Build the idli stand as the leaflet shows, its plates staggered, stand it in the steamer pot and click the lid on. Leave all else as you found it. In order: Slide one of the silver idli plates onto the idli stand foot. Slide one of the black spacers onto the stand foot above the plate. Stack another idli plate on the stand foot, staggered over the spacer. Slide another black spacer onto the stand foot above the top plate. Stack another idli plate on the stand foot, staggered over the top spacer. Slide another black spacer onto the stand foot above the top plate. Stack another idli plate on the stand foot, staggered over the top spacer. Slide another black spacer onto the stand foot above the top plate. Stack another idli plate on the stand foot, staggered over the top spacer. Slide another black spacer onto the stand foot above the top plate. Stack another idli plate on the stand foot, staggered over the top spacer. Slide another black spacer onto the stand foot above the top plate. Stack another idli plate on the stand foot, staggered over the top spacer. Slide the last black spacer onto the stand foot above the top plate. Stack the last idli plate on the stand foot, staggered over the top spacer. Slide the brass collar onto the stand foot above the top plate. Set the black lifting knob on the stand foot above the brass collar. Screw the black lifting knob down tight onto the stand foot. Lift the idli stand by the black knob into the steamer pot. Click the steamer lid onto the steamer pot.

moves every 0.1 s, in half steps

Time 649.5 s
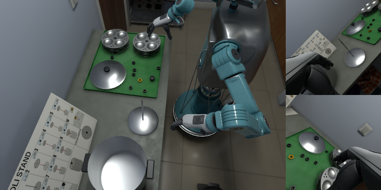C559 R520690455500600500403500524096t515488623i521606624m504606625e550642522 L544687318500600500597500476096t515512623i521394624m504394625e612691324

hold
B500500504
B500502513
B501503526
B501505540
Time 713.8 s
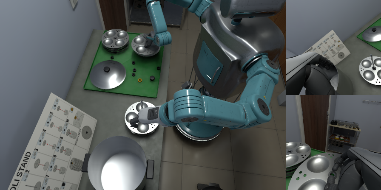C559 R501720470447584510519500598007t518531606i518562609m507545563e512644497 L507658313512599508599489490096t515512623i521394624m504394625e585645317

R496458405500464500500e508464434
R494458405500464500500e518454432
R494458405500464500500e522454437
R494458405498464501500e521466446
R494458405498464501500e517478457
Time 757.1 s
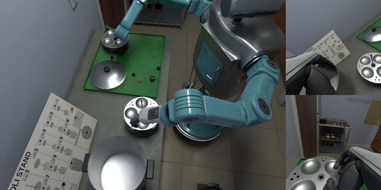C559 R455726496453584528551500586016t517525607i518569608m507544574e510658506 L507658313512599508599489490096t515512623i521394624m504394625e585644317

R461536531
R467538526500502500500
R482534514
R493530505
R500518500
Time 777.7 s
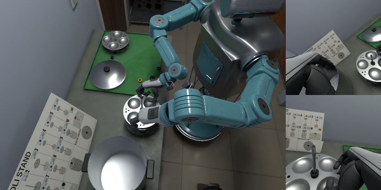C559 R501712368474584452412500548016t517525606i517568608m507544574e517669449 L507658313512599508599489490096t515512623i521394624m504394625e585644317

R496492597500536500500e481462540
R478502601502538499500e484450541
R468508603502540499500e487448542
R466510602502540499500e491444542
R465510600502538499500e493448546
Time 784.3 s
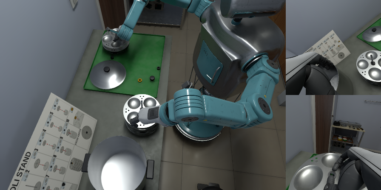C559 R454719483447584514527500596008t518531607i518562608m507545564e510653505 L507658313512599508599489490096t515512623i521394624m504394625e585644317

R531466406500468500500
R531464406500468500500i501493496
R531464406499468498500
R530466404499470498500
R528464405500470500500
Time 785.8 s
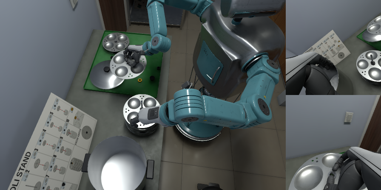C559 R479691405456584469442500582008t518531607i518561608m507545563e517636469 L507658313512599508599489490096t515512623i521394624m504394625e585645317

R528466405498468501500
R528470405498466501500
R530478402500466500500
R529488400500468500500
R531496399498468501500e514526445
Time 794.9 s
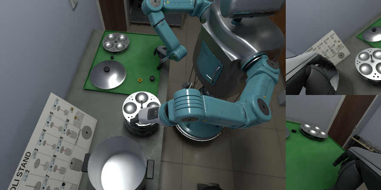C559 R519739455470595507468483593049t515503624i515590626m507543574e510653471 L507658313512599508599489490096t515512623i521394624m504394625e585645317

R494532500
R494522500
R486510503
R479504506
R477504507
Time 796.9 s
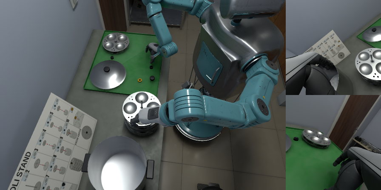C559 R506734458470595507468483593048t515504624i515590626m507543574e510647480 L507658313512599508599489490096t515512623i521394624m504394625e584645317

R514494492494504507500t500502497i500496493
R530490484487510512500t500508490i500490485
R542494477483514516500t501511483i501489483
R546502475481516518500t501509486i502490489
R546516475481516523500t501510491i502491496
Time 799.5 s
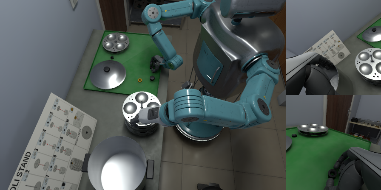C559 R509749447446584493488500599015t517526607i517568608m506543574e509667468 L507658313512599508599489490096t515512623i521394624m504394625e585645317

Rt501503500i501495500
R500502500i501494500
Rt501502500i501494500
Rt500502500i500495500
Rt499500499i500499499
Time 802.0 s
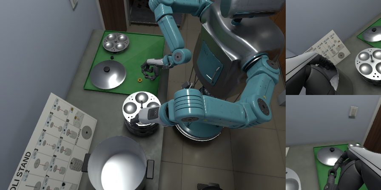C559 R501703394460584464433500574008t518531606i518562608m506545563e520639456 L507658313512599508599489490096t515512623i521394624m504394625e585645317

R486438411498470501500e510500481
R486440411498470501500e498526479
R483450410498468501500e495542472
R481470404498468501500e498552464
R482488402498470501500e507556454 Le500498500
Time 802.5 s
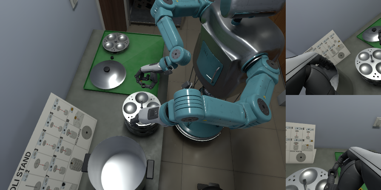C559 R498689369472584454415500552008t518531606i518562608m506545563e522645449 L507658313512599508599489490096t515512623i521394624m504394625e585645317

R485502415499476503500e514550454
R488510434499480503500
R493508462
hold
R499502498
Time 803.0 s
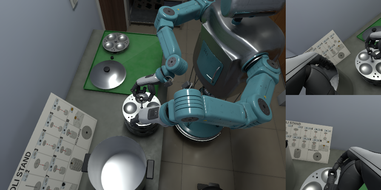C559 R496690354478584450408500540008t518531606i518562608m506545563e525652441 L507658313512599508599489490096t515512623i521394624m504394625e585644317

hold
hold
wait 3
R501500502
hold
hold
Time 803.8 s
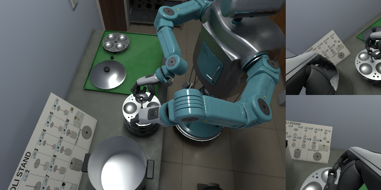C559 R496690354478584450408500540008t518531606i518562608m506545563e525653441 L507658313512599508599489490096t515512623i521394624m504394625e585644317

hold
R500506500
R499512503
R499520503
R500526500
R500532500e493528503
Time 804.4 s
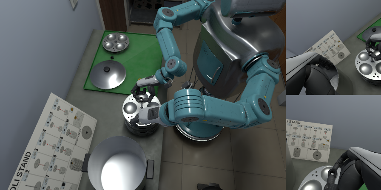C559 R496694355478584450408500540008t518531606i518562608m506545563e524654441 L507658313512599508599489490096t515512623i521394624m504394625e585644317

R500536500e491540499
R500548500
R500558500
R500560500
R500552500e497538499
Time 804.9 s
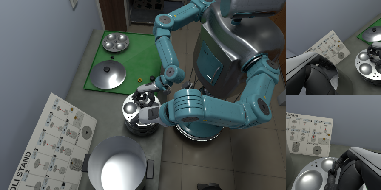C559 R496707355478584450408500540008t518531606i518562608m506545563e523664441 L507658313512599508599489490096t515512623i521394624m504394625e585645317

R500530500
R500510500
hold
hold
Rt500502499i501496498
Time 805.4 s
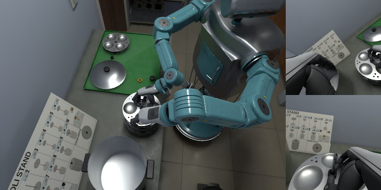C559 R496711355478584450408500540008t518531606i518562608m506545563e522667441 L507658313512599508599489490096t515512623i521394624m504394625e585645317

Rt500501500i500499500
Rt500499500i500501500
Rt500498500i500502500
Rt500497500i500502500
Rt500496500i500503499
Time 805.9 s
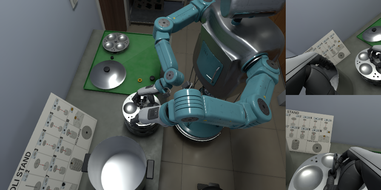C559 R496711355478584450408500540012t518528607i518564608m506545563e522667441 L507658313512599508599489490096t515512623i521394624m504394625e585645317

Rt499496500i499505499m500499504
Rm500498507
Rm500498507
Rm500499507
Rm500500505
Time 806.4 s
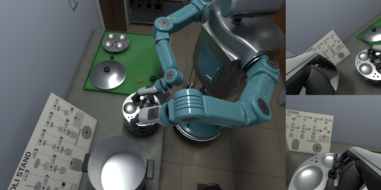C559 R496711355478584450408500540016t517525607i517569607m506543572e522667441 L507658313512599508599489490096t515512623i521394624m504394625e585645317

R500498500
R505492513
R517482536
R525474563500504500500
R531470582499512498500
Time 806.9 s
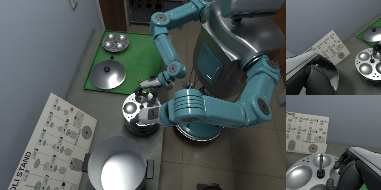C559 R499707364477583450409500542016t517525607i517569607m506543574e519665446 L507658313512599508599489490096t515512623i521394624m504394625e585645317

R523478594499516498500
R501494603502518499500e471476563
R481508609502520499500e473478571
R471516611502522499500e476478574
R469520610502522499500e482468574
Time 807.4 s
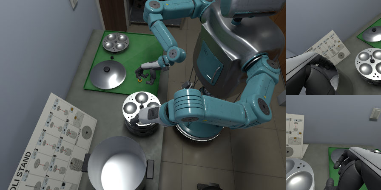C559 R497707392469583455418500557016t517525607i517569607m506543574e511659464 L507658313512599508599489490096t515512623i521394624m504394625e585645317

R466520608502520499500e487466576
R465518607502520499500e489480580
R466518608501520497500e490500584
R468520608502522499500e493504585
R467520606502522499500e498508585
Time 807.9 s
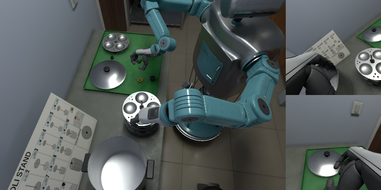C559 R487712421461584461430500571016t517525607i517569607m506543574e508655486 L507658313512599508599489490096t515512623i521394624m504394625e585645317

R466518604500520500500e504510585
R467518606500520500500
R467518606502520499500
R467518606502520499500
R467520606500520500500
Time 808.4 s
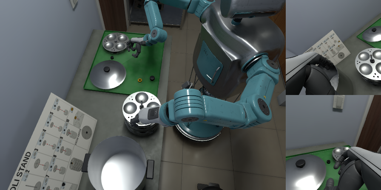C559 R478717450455584469444501583016t517525607i517569607m506543574e511659510 L507658313512599508599489490096t515512623i521394624m504394625e585645317

R467520606500520500500
R465518607502520499500
R465518607502520499500
R467518606501520502500
R467518606501520502500
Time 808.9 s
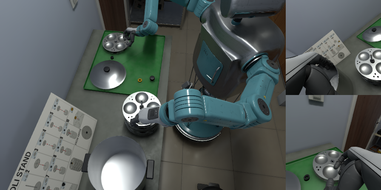C559 R469722478450584478460500592016t517525607i517569607m506543574e520664530 L507658313512599508599489490096t515512623i521394624m504394625e585645317

R466522604500520500500
R469530599500520500500
R472538587500518500500
R478542569500516500500
R486532545501510502500
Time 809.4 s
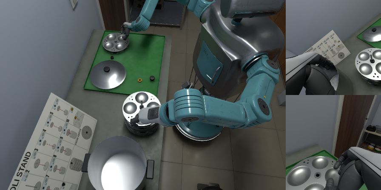C559 R461731501448584486475501597016t517525607i517569607m506543574e529668541 L507658313512599508599489490096t515512623i521394624m504394625e585645317

R495516519
R500502504500502500500
hold
hold
R473514491
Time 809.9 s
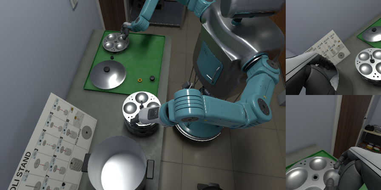C559 R460732503447584487476501597016t517525607i517569607m506543574e529669541 L507658313512599508599489490096t515512623i521394624m504394625e585645317

R446528485e463498461
R442536484
R452534487
R474534493
R490530497
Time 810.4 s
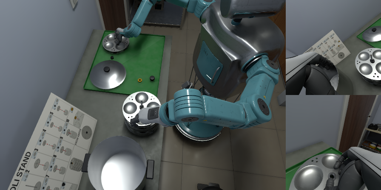C559 R449741499447584487476500597016t517525607i517569607m506543574e521671532 L507658313512599508599489490096t515512623i521394624m504394625e585645317

R498518501
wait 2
Ri500499501
Rt500503500i500498501
Rt500505500i500495500
R500502500
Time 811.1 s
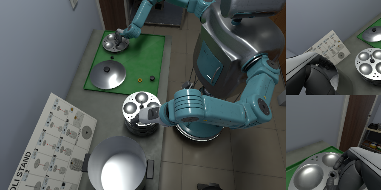C559 R449742500447584487476500597012t518528606i517566607m506543574e521671531 L507658313512599508599489490096t515512623i521394624m504394625e585645317

Ri501495500
R500500500t500502500i501495500
hold
Rt500502500i499500500
Rt500499500i499500500
Rt500501499i500497499
Rt500503498i501495498m500500497
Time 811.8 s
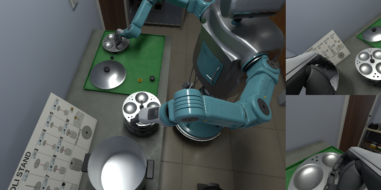C559 R449742500447584487476500597007t518530606i518562608m506543574e521671531 L507658313512599508599489490096t515512623i521394624m504394625e585645317

Rt500505498i501494497
R500498500t500504498i501495498m500500497
R500490500t500501499i501497499m500500497
R500478500m500500497
R500466500501498502500m500500497
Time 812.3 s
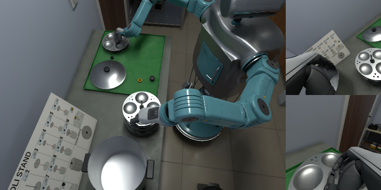C559 R449739499447584487476500597007t518531606i518562608m506543568e521671532 L507658313512599508599489490096t515512623i521394624m504394625e585645317

R502460499500494500500m500500497
R504450488500484500500m500501498
R510442470500478500500t500502499i500496498m500501498
R518446443500472500500t500503498i500495497m500501498
R526456419500470500500m500501498e494480491
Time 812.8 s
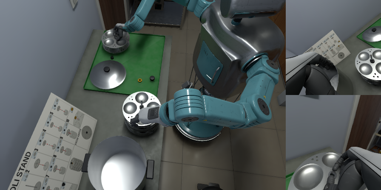C559 R452726491450584477459500591008t518531606i518562608m506545565e524667536 L507658313512599508599489490096t515512623i521394624m504394625e585645317

R529462406500468500500t500504498i501494497m500500498e490478485
R528462405500468500500e485482478
R531462406500468500500m500500499e484482476
R529462406500468500500e483478473
R528458405500468500500t500505497e482480471
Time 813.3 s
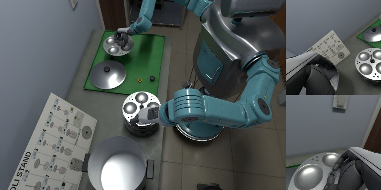C559 R460716465459584464434500575008t518531607i518562608m506545563e520661530 L507658313512599508599489490096t515512623i521394624m504394625e585644317

R529462406500468500500e481482469
R528462405499468498500e481478464
R528460405499468498500e482474460
R530460404500468500500e481472458
R529462406500468500500e484474455
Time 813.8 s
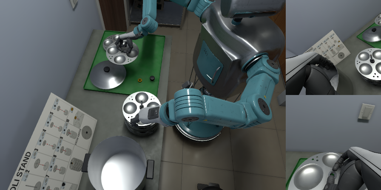C559 R469706439471584454415500553008t518531607i518562608m506545563e515655520 L508658313512599508599489490096t515512623i521394624m504394625e585645317

R527462405500468500500
R527460405498468501500
R530460404498468501500
R528460405500468500500
R528462405500468500500
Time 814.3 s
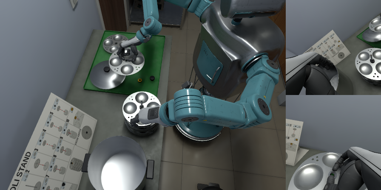C559 R477695413486584448403500526008t518531607i518562608m506545563e512649506 L507658313512599508599489490096t515512623i521394624m504394625e585645317

R528460405499466498500e495476446
R528460405497468499500e498476441
R528462403498468501500
R530470402500468500500
R529476400500468500500
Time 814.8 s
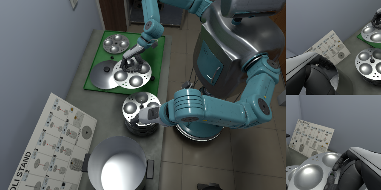C559 R486686387503584446400501496008t518531607i518562608m506545563e511645489 L507658313512599508599489490096t515512623i521394624m504394625e585645317

R528484398498468501500
R528494398498466501500
R529504400498468501500
R528510405498470501500
R525510417500474500500
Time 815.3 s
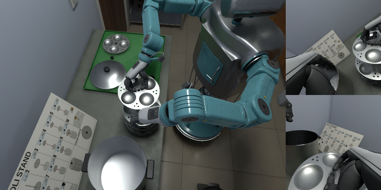C559 R494686360518584449406500467008t518531607i518562608m506545563e512648469 L507658313512599508599489490096t515512623i521394624m504394625e585645317

R519508434500480500500
R511506463498490501500
hold
hold
hold
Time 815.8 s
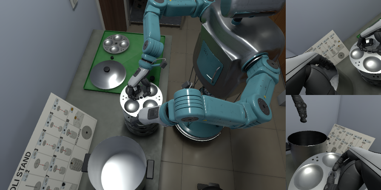C559 R496687354521584450408500461008t518531607i518562608m506545563e514650461 L507658313512599508599489490096t515512623i521394624m504394625e585645317

R499504503500498500500
R497510503500496500500
R497518503500496500500
R499524503
R500528500
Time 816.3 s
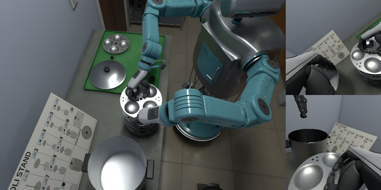C559 R496691354522584450409500459008t518531607i518562608m506545563e513653462 L507658313512599508599489490096t515512623i521394624m504394625e585645317

R500530500
R498540501
R498546501e496516501
R498550501e497518497
R500546500
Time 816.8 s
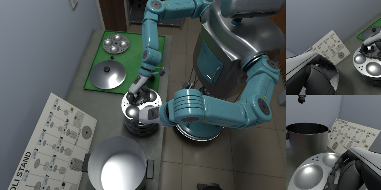C559 R496702354522584450409500459008t518531607i518562608m506545563e512657462 L507658313512599508599489490096t515512623i521394624m504394625e585645317

R500530500
hold
hold
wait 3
R497498499
hold
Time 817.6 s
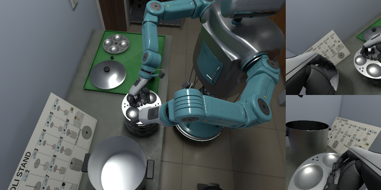C559 R496705354522584450409500459008t518531607i518562608m506545563e512659462 L507658313512599508599489490096t515512623i521394624m504394625e585645317

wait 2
Rt499502499i500497499
Rt500500499i500499500
R498498501t500499500i500501500
Rt500498500i500502500
Rt500497501i500503500
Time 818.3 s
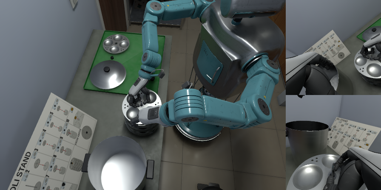C559 R496705354522584450409500459009t518530607i518562608m506545563e512659462 L507658313512599508599489490096t515512623i521394624m504394625e585645317

Rt499496500i499505500m500500501
Rt499494501i499507500m500499505
Rt499496500m500500506
Rt499498499m500500506
Rm500500506
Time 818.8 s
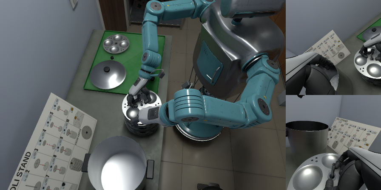C559 R496705354522584450409500459019t517523607i517570608m506545569e512659462 L507658313512599508599489490096t515512623i521394624m504394625e585645317

Rm500499505
hold
R494494513
R484482536
R474474560500504500500
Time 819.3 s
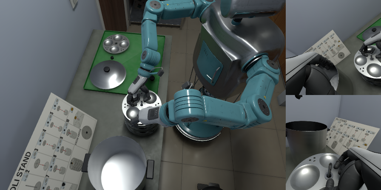C559 R494703358522584450409500459018t517524606i517570608m506543574e511658465 L507658313512599508599489490096t515512623i521394624m504394625e585645317

R467470578500508500500
R463480590500510500500
R462500597502512499500
R460520600502512499500
R460528600500512500500e500510591
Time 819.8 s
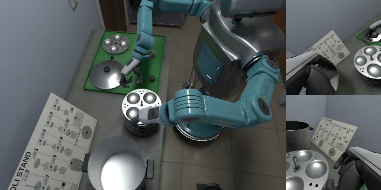C559 R484701381517584449405500468018t517524606i517570608m506543574e508656487 L507658313512599508599489490096t515512623i521394624m504394625e585645317

R463532601500514500500e505512587
R465534600500514500500e509512582
R464536598502514499500e513520581
R462534599502512499500e518520577
R462534599500512500500
